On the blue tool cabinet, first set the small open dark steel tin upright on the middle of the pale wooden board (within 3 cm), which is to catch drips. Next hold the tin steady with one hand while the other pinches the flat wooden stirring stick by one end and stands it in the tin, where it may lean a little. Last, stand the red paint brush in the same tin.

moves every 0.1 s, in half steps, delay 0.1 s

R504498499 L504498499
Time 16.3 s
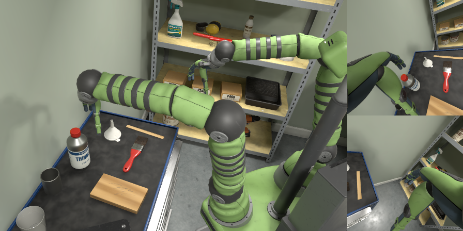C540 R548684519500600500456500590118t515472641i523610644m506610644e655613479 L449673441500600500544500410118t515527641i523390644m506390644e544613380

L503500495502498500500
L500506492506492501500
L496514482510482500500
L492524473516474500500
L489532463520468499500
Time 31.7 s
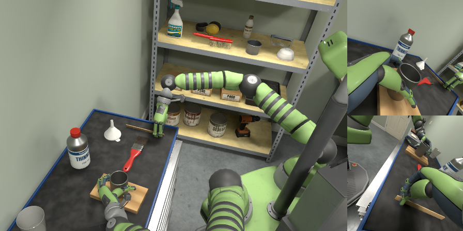C540 R509746505500600497463497407000t514531647i523545643m506547643e609683526 L474737422533547582591508459076t515508644i523418644m506415644e544668315

R493412430483512490500e487472479
R488406416478516485500e478474468
R481408412473522480500
R477410411468524479500
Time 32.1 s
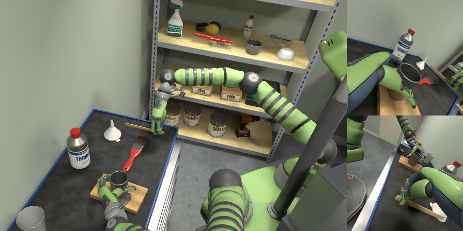C540 R507730491507598484454489412000t514531647i523545643m506547643e606678521 L474737422533547582591508459076t515508644i523418644m506415644e544668315

R475414413466526477500
R474418416466524477500
R470422419468524477500 Lt499495501m500503500
R469424421468524479500
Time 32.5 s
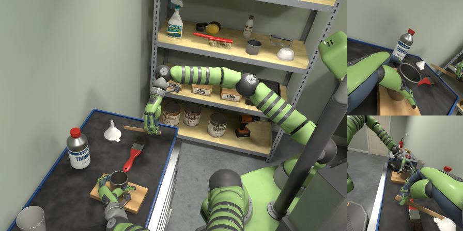C540 R502715474517591462439480423000t514531647i523545643m506547643e600676514 L474737422533547582591508459077t515509644i523418644m506415644e544668315

R468426425468526479500
R467428430466526479500
R465432432466526477500
R464438435466524477500 L502498500
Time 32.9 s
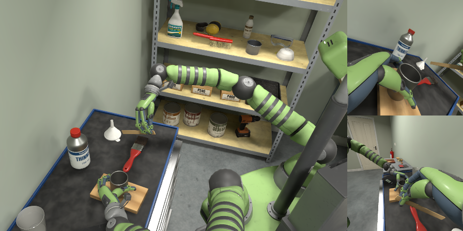C540 R496702460521579442425475439000t514531647i523545643m506547643e596676508 L474737422533547582591508459077t514509644i523418644m506415644e544668315

R463440439468524479500
R462442443468526479500
R462446445466526479500
R461452450466526477500
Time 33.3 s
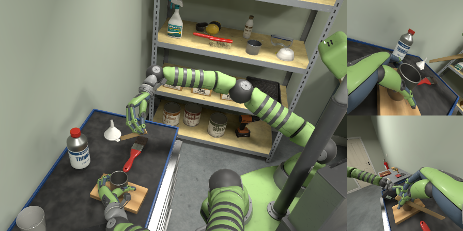C540 R489690449521562424413476456000t514531647i523545643m506547643e592676503 L474737422533547582591508459077t514509644i523418644m506415644e544668315

R462456452466524477500
R463460455468526479500
R463462457468526479500
R464466459468526479500
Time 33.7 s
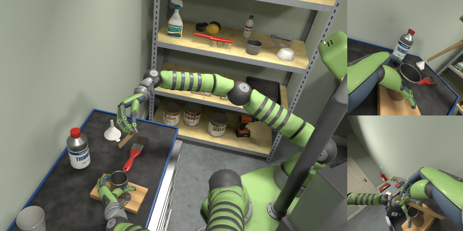C540 R481682440515543411405482475000t514531647i523545643m506547643e591677500 L474737422533547582591508459077t514509644i523418644m506415644e544668315

R464472461466526477500
R466478463466526479500
R467484467466526479500 Lt502495502
R470488468468524479500
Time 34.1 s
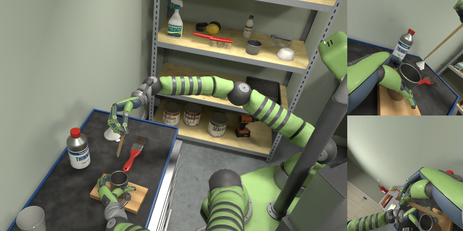C540 R474677432505522402401492493000t514531647i523545643m506547643e591678501 L474737422533547582591508459077t514509644i523418644m506415644e544668315

R472494459468524479500
R476498452471522480500
R485508452480518484500
R492514459487510491500 Lt499495501i500505500
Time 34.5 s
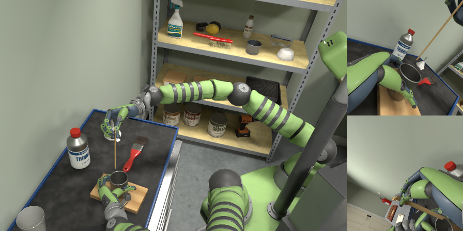C540 R468676425493504400400504507000t514531647i523545643m506547643e590679501 L474737422533547582591508459076t516508644i523418644m506416644e544668315

R500510473
hold
R503498497
hold
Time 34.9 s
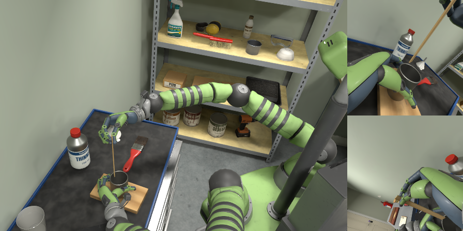C540 R467677421492502400401506509000t514531647i523545643m506547643e590680501 L474737422533547582591508459076t514508644i524418644m506416644e544668315

hold
R507508502502500500500
R505520503503500497500e501510506
R494542499504502493500
R478560495504502489500
R475576491
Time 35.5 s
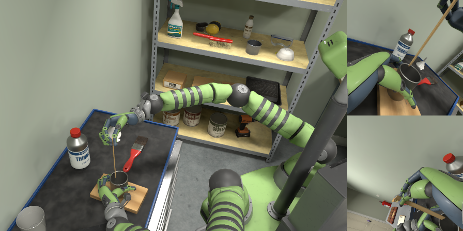C540 R467682421491504400401509509000t514531647i523545643m506547643e589682500 L474737422533547582591508459076t514508644i524418644m506416644e544668315

R482580494
R491572496
R496560499
R500546498
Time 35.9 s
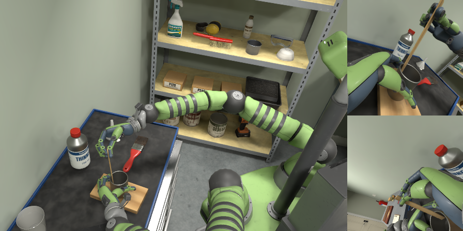C540 R463696420491505401401512510000t514531647i523545643m506547643e586690499 L474737422533547582591508459076t514508644i524418644m506416644e544668315

R502534500
R502520500
R502512501
hold
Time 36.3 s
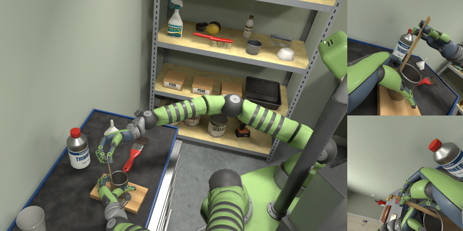C540 R463702420491505401401512510000t514531647i523545643m506547643e585693499 L474737422533547582591508459076t514508644i524418644m506416644e544668315

hold
hold
Rt502512499i498494497m500496497
R502498501t501504500i499498499m500498499
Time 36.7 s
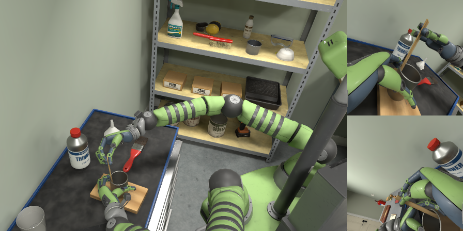C540 R463703420491505401401512510000t514530646i523545643m506547643e585694499 L474737422533547582591508459076t514508644i524418644m506416644e544668315

R503498503t500499500i500501500m500501500
R503498505t500499500i500501500m500501500
Rt500498500i500502500m500502500
R503498503i500502500m500502500
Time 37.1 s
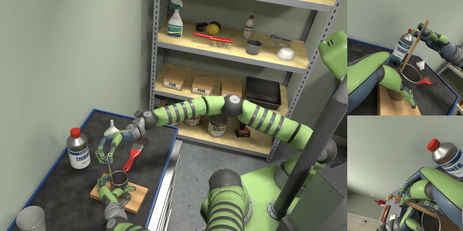C540 R463703421491505401401512510004t514528646i523547644m506548643e586694499 L474737422533547582591508459076t514508644i524418644m506416644e544668315

R503498505t500494501i500507500m500507500 Lt502495501i499505499m499502500
R506500515502500500500t500488500i500514500m500513500
R512504540510500498500t500484499i500518500m500516500
R517508562520500497500t500482498i500519500m500517500
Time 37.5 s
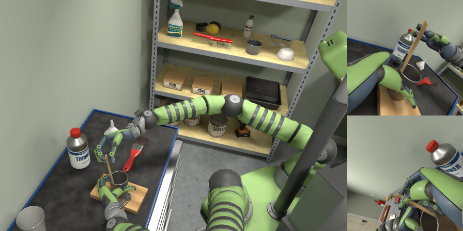C540 R463703424491507401401512510030t514517647i523562643m506562643e587693501 L474737422533547582591508459077t516508644i523418644m506415644e544668315

R518510568532500495500i500513500m500513500
R518512559540500495500t500494499
R518512549544500494500t500499500 Lt499495501
R519514545546500493500
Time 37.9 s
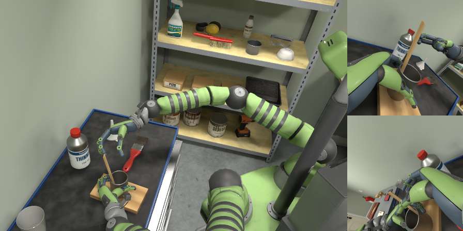C540 R466707436491528404402513513052t514507646i523574644m506574643e590681503 L474737422533547582591508459077t516509644i523418644m506415644e544668315

R518516543548500493500
R518518543548502493500
R518518539548502493500
R519520539546502493500
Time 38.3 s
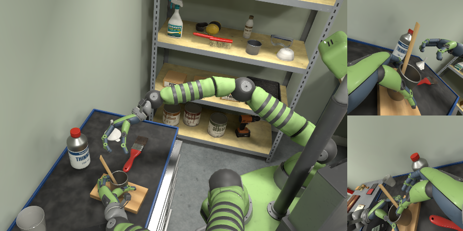C540 R469712444492554416402513517052t514507646i523574644m506575643e593669499 L474737422533547582591508459077t515509643i523418644m506415644e544668315

R519522535546500493500
R519526535546500493500
R518528533548500493500
R518530533548502493500
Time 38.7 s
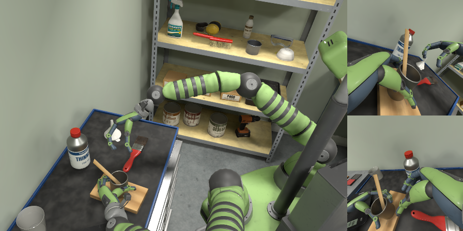C540 R472718451495576435403512521052t514507646i523574644m506575643e595660492 L474737422533547582591508459077t515509643i523418644m506415644e544668315

R517530529548502493500
R519532528548502493500
R519534526546500493500
R516536525546500493500
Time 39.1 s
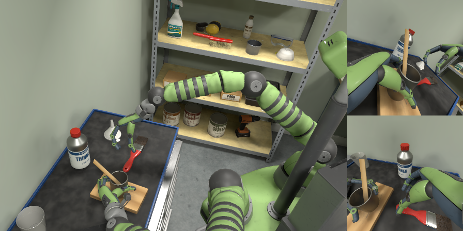C540 R475725458498591459404509525052t514507646i523574644m506575643e595653482 L474737422533547582591508459077t515509643i523418644m506415644e544668315

R516540523546500493500
R515542519548502493500
R515548519546502493500
R514554517542500494500
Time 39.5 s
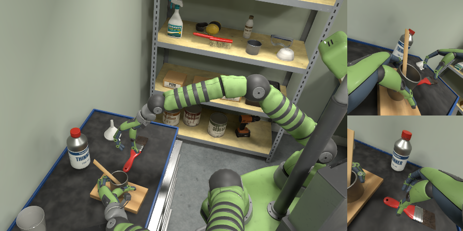C540 R478733463502599486404506528052t514507646i523574644m506575643e594650469 L474737422533547582591508459077t515509643i523418644m506415644e544668315

R512554516528500495500
R509546510
R504528507
R503512503502500500500
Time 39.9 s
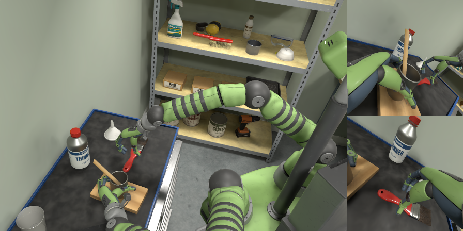C540 R479742466504600498404505529052t514507646i523574644m506575643e592651463 L474737422533547582591508459077t515509643i523418644m506415644e544668315

hold
hold
R502512500t500503500i500498500m500498500
R502526500500500502500t500505500i500495500m500495500
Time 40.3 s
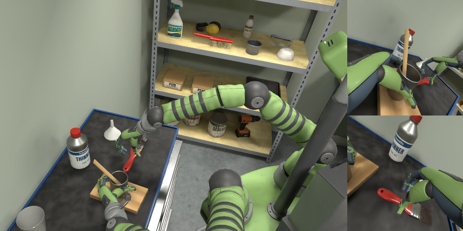C540 R479743466505600499404505529051t515508646i523574644m506574643e591652463 L474737422533547582591508459077t514509643i523418644m506415644e544668315

R502538500t500505500
R502540500t500505500i500496500m500495500
R502532500t500505500i500496500m500495500
R502524501t500505500i500496500m500495500
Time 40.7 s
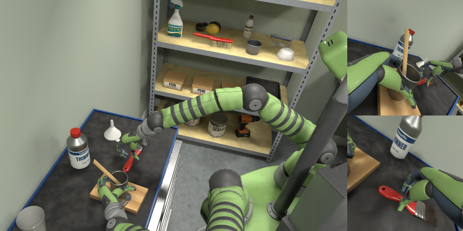C540 R479750466504600499404504529037t515516646i523568644m506567643e590654462 L474737422533547582591508459077t514509643i523418644m506415644e544668315

Rt500505500i500496500m500495500
Rt500505500i500496500m500495500
Rt500505500m500495500
R504510499t500505500i500496500m500495500
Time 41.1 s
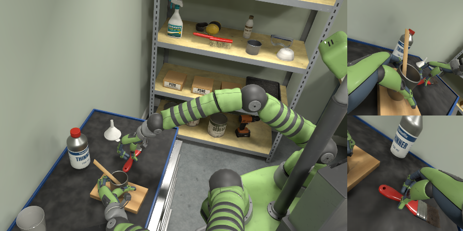C540 R479750466503600499404503529028t515520647i523564643m506561643e590654462 L474737422533547582591508459077t514509643i523418644m506415644e544668315

Rt500505500i500496501m500495500
Rt500501500m501500500
Ri500496500
R506510501500500498500i500495500
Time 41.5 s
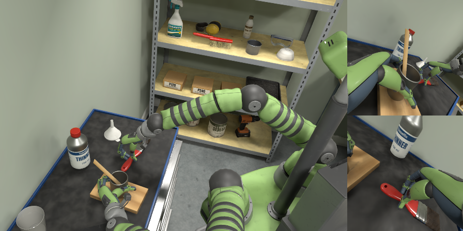C540 R479750466503600499404503529024t515521647i523561644m506559644e590654462 L474737422533547582591508459077t514509643i523418644m506415644e544668315

Ri500495500m500501500
Rt501513501i499494498m499496499
Rt502527499i497487495m499492497
Rt503539496i497481491m499489495
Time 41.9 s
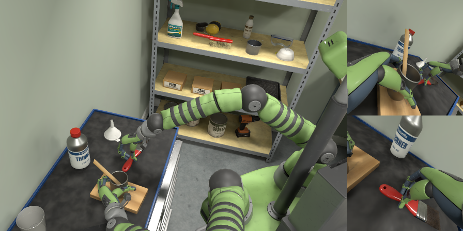C540 R479750466503600499404503529020t514523647i523559643m506557643e590654462 L474737422533547582591508459077t514509643i523418644m506415644e544668315

hold
Rt504538495i497480491m500489495
Rm500489496
hold
